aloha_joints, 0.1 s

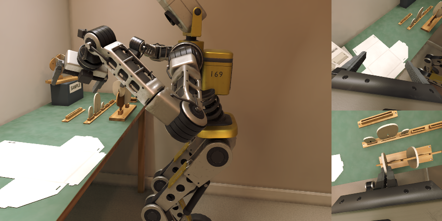R joints 79 53 -71 136 -107 98 79, 369 -171 177, 34 0 -94, 0 -100 0, 4. L joints -19 64 55 121 105 -85 137, 363 369 276, 57 -50 -65, -79 -55 -27, 110. Torso joints 329. Base. Camera -3 1155 443, 11 -95 -28, -99 -13 4
[-0.331, 1.117, 0.951, 2.106, 1.827, -1.490, 2.393, 1.00, 1.386, 0.925, -1.241, 2.378, -1.863, 1.716, 1.379, 0.04, 0.329, 0.000, 0.000, 0.000]

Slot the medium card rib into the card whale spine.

[-0.331, 1.117, 0.951, 2.106, 1.826, -1.490, 2.393, 1.00, 1.315, 0.938, -1.290, 2.386, -1.966, 1.666, 1.379, 0.00, 0.329, 0.000, 0.000, 0.000]
